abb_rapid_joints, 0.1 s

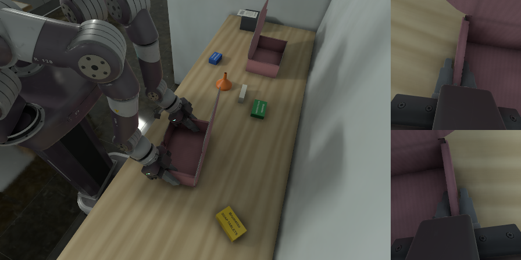R joints -20 40 55 95 21 -47 1, 420 -116 27, 61 -5 -79, -1 -100 5, 16. L joints -20 23 83 72 25 -37 -7, 429 116 28, 63 5 -78, 0 -100 -6, 15. Torso joints 760. Base. Camera 560 -401 714, -15 58 -80, 97 26 0
T_ROB_R: MoveAbsJ [-20.3,40.1,55.3,95.0,20.6,-47.2,0.8], vmax, fine, tool0;
T_ROB_R: g_MoveTo 15.8;
T_ROB_L: MoveAbsJ [-19.8,23.4,83.3,71.8,25.1,-37.3,-6.9], vmax, fine, tool0;
T_ROB_L: g_MoveTo 14.9;
Set_torso [760.3];
Set_base [0.0,0.0,0.0];

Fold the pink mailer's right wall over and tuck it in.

T_ROB_R: MoveAbsJ [-22.0,43.2,56.0,92.2,22.7,-50.3,0.5], vmax, fine, tool0;
T_ROB_R: g_MoveTo 30.8;
T_ROB_L: MoveAbsJ [-21.5,26.3,84.5,69.5,27.2,-42.1,-7.6], vmax, fine, tool0;
T_ROB_L: g_MoveTo 9.2;
Set_torso [757.7];
